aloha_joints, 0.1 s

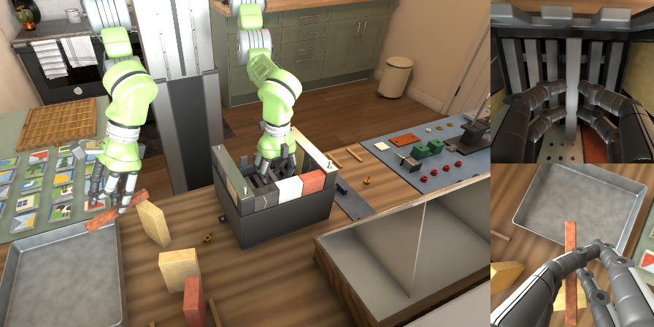R joints -1 -13 36 92 110 126 -76, 483 -297 181, 19 -42 -89, -91 -41 0, 0, tips 19 26 137, 18 33 157, -18 11 156, -18 -15 156. L joints -14 -13 54 56 138 120 62, 477 102 104, 0 1 -100, 0 100 1, 9, tips 18 12 145, 18 -13 145, -18 -13 145, -18 12 145. Torso joints 833. Base. Camera 979 -189 631, -71 29 -64, 39 92 -1
[-0.241, -0.229, 0.949, 0.978, 2.416, 2.102, 1.088, 0.07, 0.018, 0.012, 0.145, 0.018, -0.013, 0.145, -0.018, -0.013, 0.145, -0.018, 0.012, 0.145, -0.018, -0.234, 0.625, 1.597, 1.918, 2.198, -1.320, 0.00, 0.019, 0.026, 0.137, 0.018, 0.033, 0.157, -0.018, 0.011, 0.156, -0.018, -0.015, 0.156, 0.833, 0.000, 0.000, 0.000]

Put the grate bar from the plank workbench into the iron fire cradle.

[-0.239, -0.230, 0.948, 0.980, 2.418, 2.099, 1.088, 0.00, 0.018, -0.016, 0.129, 0.018, 0.025, 0.120, -0.018, 0.025, 0.120, -0.018, -0.026, 0.119, 0.136, -0.141, 0.562, 1.504, 1.943, 2.138, -1.227, 0.00, 0.019, 0.033, 0.131, 0.018, 0.022, 0.155, -0.018, -0.018, 0.144, -0.018, 0.014, 0.147, 0.833, 0.000, 0.000, 0.000]
